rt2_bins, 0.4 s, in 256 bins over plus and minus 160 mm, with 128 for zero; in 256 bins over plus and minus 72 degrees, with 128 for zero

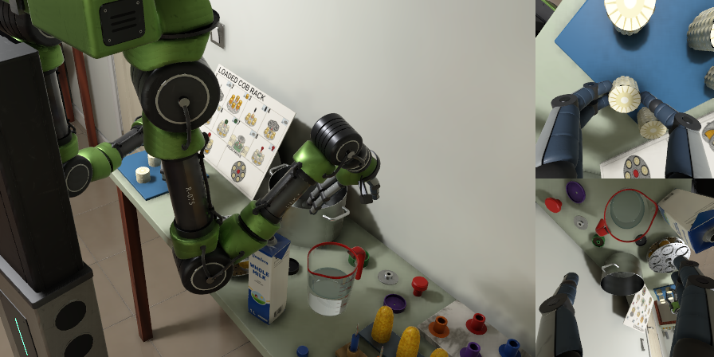R 445 -321 1167, 18 29 -94, -86 50 -1, 126, tips 0 -75 145, 12 74 147, -12 74 147. L 468 332 902, 0 0 -100, 81 59 0, 38, tips 0 29 145, 12 -25 147, -12 -27 147. Base. Camera -398 -859 1902, 61 55 -57, 69 -72 3

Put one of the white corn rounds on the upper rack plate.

0 128 128 128 128 128 128 0 128 128 128 128 128 128 128 128 128 120 107 148 128 128 128 213 128 122 126 128 133 127 128 133 126 128 128 128
